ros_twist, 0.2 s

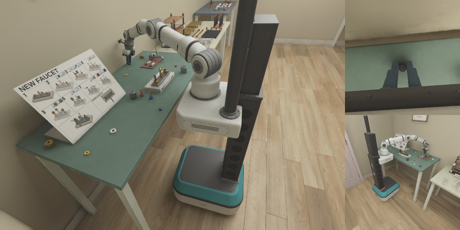R 761 -406 885, 30 -3 -95, -8 -100 1, 16. Base. Camera -61 795 1457, 29 -71 -64, -95 -31 -8

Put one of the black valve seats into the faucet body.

twist: {linear: {x: 0.001, y: -0.001, z: -0.008}, angular: {x: 0.00, y: 0.00, z: 0.00}}
gripper: {position: 0.011}
cmd_vel: {linear: {x: 0.000, y: 0.000}, angular: {z: 0.00}}
